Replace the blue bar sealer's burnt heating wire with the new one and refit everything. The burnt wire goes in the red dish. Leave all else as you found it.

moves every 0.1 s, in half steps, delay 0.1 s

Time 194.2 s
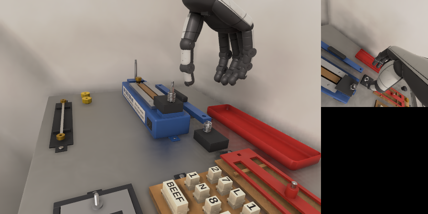C522 R523526368500600500590500543068t521521677i530611678m505611678r482612673l461615655e405474303

R406498533
R421518528
R448546517
R471568509
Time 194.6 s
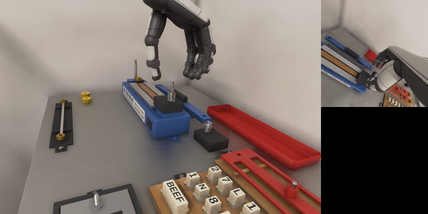C522 R505528375501600500590499543068t521521677i530611678m505611678r482612673l461615655e392471298

R490574503
R498562500
R500546498
R500526498
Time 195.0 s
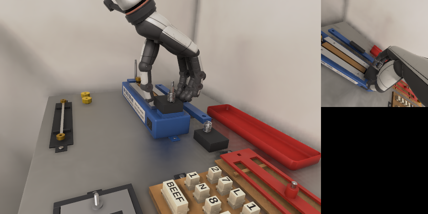C522 R503543376500600500590500543068t521521677i530611678m505611678r482612673l461615655e391471297

hold
R498500498
hold
hold
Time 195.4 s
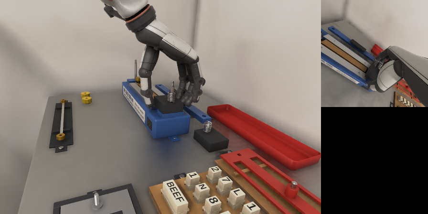C522 R503545376500600500590500543068t521521677i530611678m505611678r482612673l461615655e391471297

hold
hold
hold
R500498500t500508500i500494500m500494500r500495500l500497500
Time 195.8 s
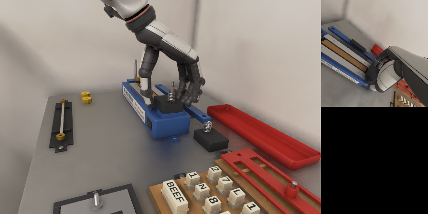C522 R503545376500600500590500543068t521521677i530611678m505611678r482612673l461615655e391471297

R502498500
Ri500494500m500494500r500495500l500497500
Rt500504500i500493500m500494500r500495500l500497500
Rt500504500i500494500m500494500r500495500l500497500
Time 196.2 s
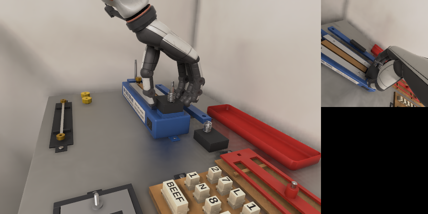C522 R503545376500600500590500543054t521529677i530604678m505604678r482606673l461612655e391471297

Rt500499500i500498500m500494500r500495500l500496500
Rt500501499i500497499m500499499r500494500l500495500
Rt501508499i500494499m500499499r500493500l500490500
Rt501516497i500491498m500497498l500491500
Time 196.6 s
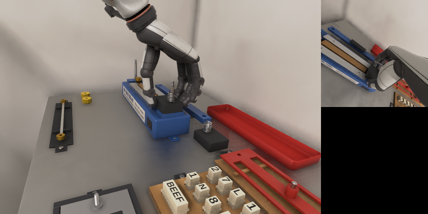C522 R503545376500600500590500543051t521528677i530601678m505601678r482599673l461606655e391471297

Rt502520497i500490498m501496499r500498499
Rr500497499
Ri499490498m500495499l500499500
Ri499489498r501497499
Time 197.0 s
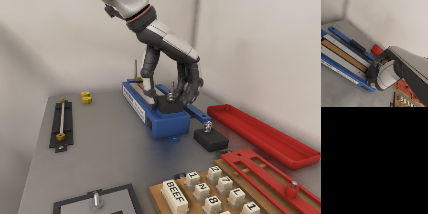C522 R503545376500600500590500543049t522530677i530601678m506600678r482599673l461598655e391471297

Rt501518496
hold
hold
hold
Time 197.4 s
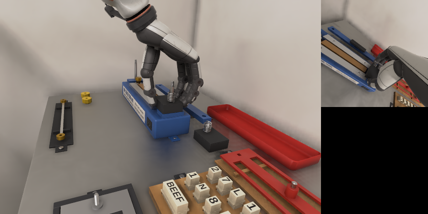C522 R503545376500600500590500543049t522531677i530601678m505600678r483599673l460598655e391471297

hold
hold
hold
hold
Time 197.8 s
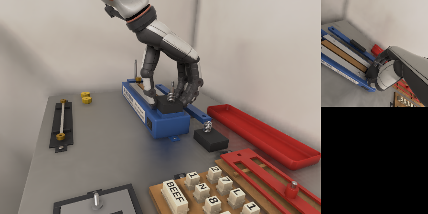C522 R503545376500600500590500543049t522531677i530601678m505600678r483599673l460598655e391471297

R498496498
R498484498t500517497r500498500
R498470498
R498456498
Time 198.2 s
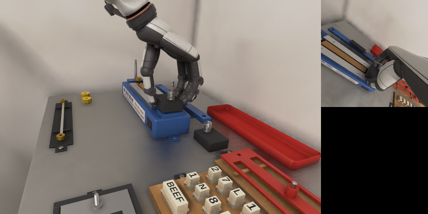C522 R503543376500600500590500543049t522531677i530601678m505600678r482599673l461598655e391471297

R500444500
R500434500
R500428498
R498440498
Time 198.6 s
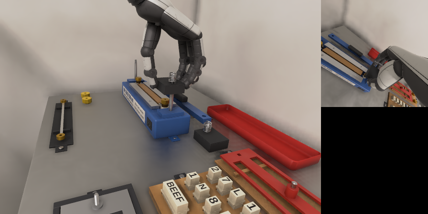C522 R503531376500600500590500543049t521530677i530601678m505600678r482599673l461598655e391471297

R500456498
R500476500
hold
hold
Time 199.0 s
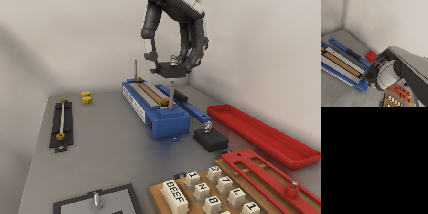C522 R503523376500600500590500543049t521530677i530601678m505600678r482599673l461598655e391471297

hold
Rm501496499r500496499
hold
hold
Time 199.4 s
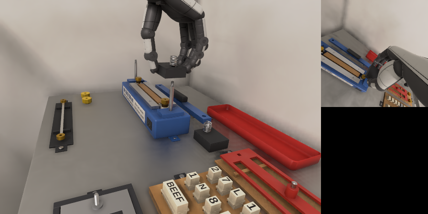C522 R503523376500600500590500543049t521530677i530601678m506600678r482599673l461598655e392471297

R502500476
R507500450
R510500425
R511504411
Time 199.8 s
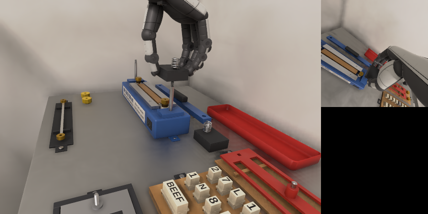C522 R504523369500600500590500543049t522530677i530601678m506600678r482599673l461598655e390471296

R511522413
R512546423
R507572452
R502592480
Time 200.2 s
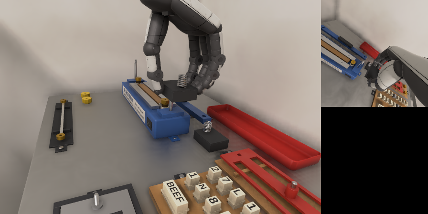C522 R507531352500600501590500543049t521530677i530601678m506600678r482599673l460598655e384471292

R498600496498498500500t499518497m500496499
R498596500
R498584500
R498568500
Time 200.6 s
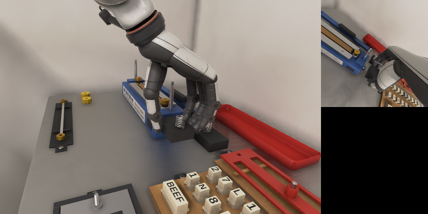C522 R507552351499600500590501544049t521530677i530601678m506600678r482599673l460598655e385471293

R498546500
R498528500
R500512500
hold
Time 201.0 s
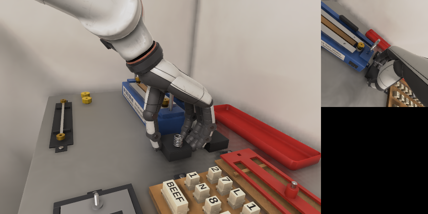C522 R507561351500600500590500544049t521530677i530600678m506600678r482599673l460598655e387471294

R500498498
hold
Rt500514497i500492498m500497499r500497499
Rt500505500i500497500m500499500r500499500
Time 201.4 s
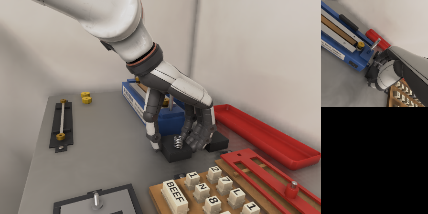C522 R507561350500600500590500544049t521530677i530601678m506600678r482599673l460598655e387471294

Rt500499500i500501500m500501500r500501500l500501500
Rt500499500m500502500r500502500l500502500
R498500500t500499500i500502500m500502500r500502500l500503500
Rt500498500i500502500m500503500r500503500l500503500
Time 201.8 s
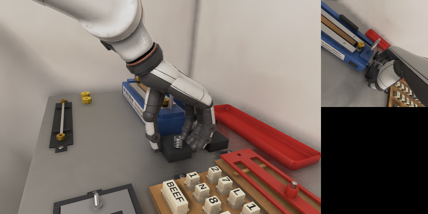C522 R507561350500600500590500544053t521528677i530602678m506602678r482600673l461599655e387471294

Rt500495500i500506500m500505500r500507500l500507500
Rt500493500i500509500m500508500r500511500l500514500
Ri500507500m500507500
Rt500498500
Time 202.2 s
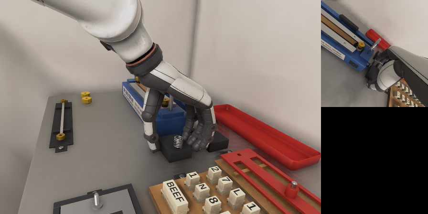C522 R507562351500600500590500544066t521522677i530610679m506609678r482609673l460611656e387471294

hold
hold
R500494500
R500474500
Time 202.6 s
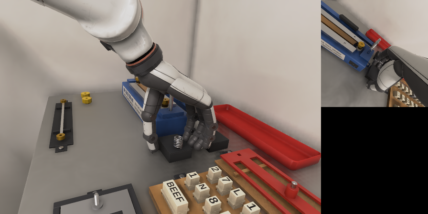C522 R507561351500600500590500544069t521521677i530611679m506611678r482612673l461614655e387471294

R500450498
R498426498
R500410498
R500398500
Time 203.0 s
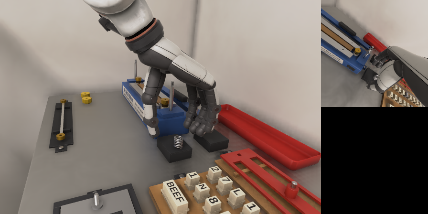C522 R507549350500600500590500544069t521521677i530611679m506611678r482612673l461614655e385471293

R498398502
R490402515
R480416534500500502500
R465448563497498506500
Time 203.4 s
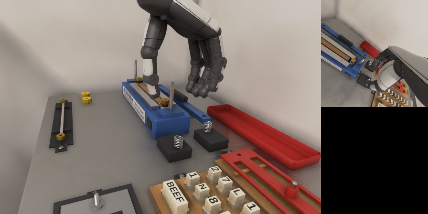C522 R505528353500600500590500544069t521521677i530611679m506611678r482612673l460615655e383471292

R455482584497498508500
R450500593497498506500
R448502593497496506500
R448504593497496506500
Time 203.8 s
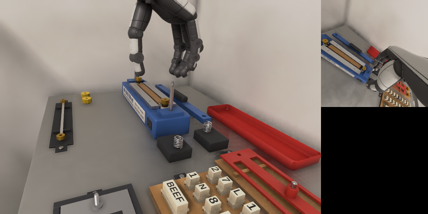C522 R495524371496600498589504545069t521521677i530611679m506611678r482612673l461615655e386471293

R448510593499498506500
R451518589500498504500
R455524590
R457532590
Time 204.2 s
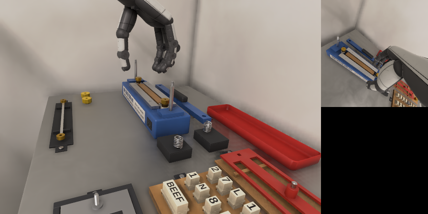C522 R485526391493600495588508546069t521521677i530611679m506611678r482612673l461615655e391471298

R459538590502500502500
R461538583
R464538577
R472528559
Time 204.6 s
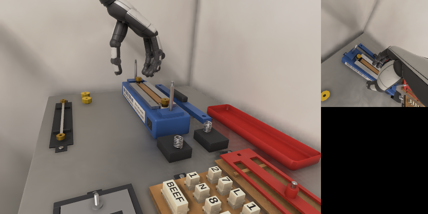C522 R476535410492600495588509546069t521521677i530611679m506611678r482612673l461615655e395472307

R482516538
R490506515
hold
R500498498
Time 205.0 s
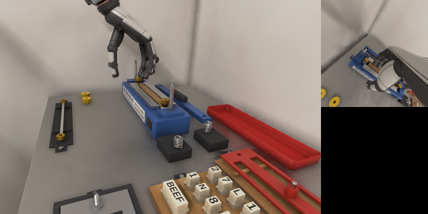C522 R472538418492600496588509546069t521521677i530611679m506611678r482612673l461615655e397474312

hold
Rt501501500
Rt522510500i501514499m500506501r500501500
Rt560540489i503539495m500525503r499516501l499505499
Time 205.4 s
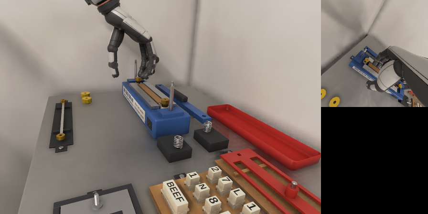C522 R472538418492600496588509546068t522522677i530612679m506612678r482612673l461615655e397474312

Rt574571467i506568478m500574491r497548496l495516496
Rt550592444i507573463m501583479r495572481l487541483
Rt503588437i505546471m501565472r495563475l485550470
Rt477558459i502518485r496545470l490533478
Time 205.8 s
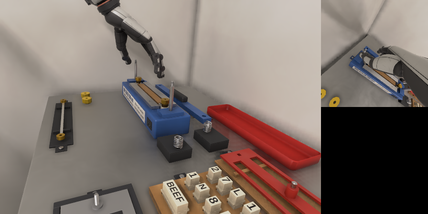C522 R472538418492600496588509546065t605606634i537691651m506693666r478674663l451645646e397474312

Rt480525482i501507492m500514487r499514488l496514488
Rt492502503i501499501m500496503r500501499l499505495
Rt496487516i502483515m500430528r502458525l500491507
Rt486478524i503472523m501361500r507387515l509437522
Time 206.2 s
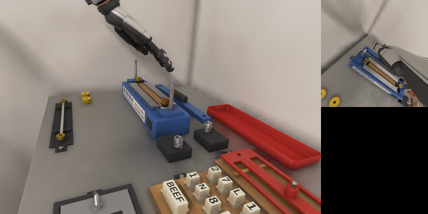C522 R472538418492600496588509546037t582644608i538699643m506706656r476697647l444670626e397474312

Rt472472522i503469522m501365439r510361456l521390491
Rt470478512i502479513m501423417r508403419l523402444
Rt481488504i500487507r503469428l522453434
Rt493496499i499489505l507493464
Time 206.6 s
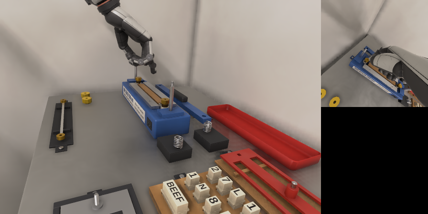C522 R472538418492600496588509546000t551615634i542665668m507557604r486551601l469553602e397474312

Rt498497502m500501491l498501487
R498500500t499498501r500501497l499501495
R493510511r500501498l500501496
R487522525
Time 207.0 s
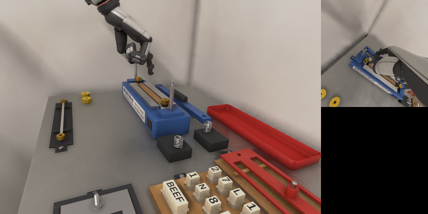C522 R472539419492600496588509546000t547611634i541656672m508557591r486553584l468553578e397474312

R487534531
R487540527
R493536513l501500500
R498524502
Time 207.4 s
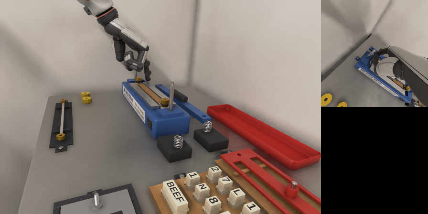C522 R469547425492600496588509546000t547611634i541656672m508557591r486553584l468553578e398475316

R500512496
hold
hold
hold
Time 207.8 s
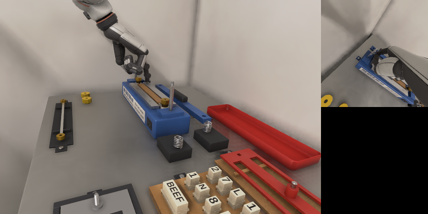C522 R469549425493600497588508546000t547611634i541656672m508557591r486553584l469553578e398475316

hold
hold
hold
R498500496
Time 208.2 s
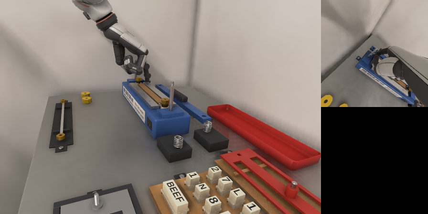C522 R469549425493600497588507546000t547611634i541656672m508557591r486553584l469553578e398475316

Ri501500500
R495500493
R493500489
R495500487
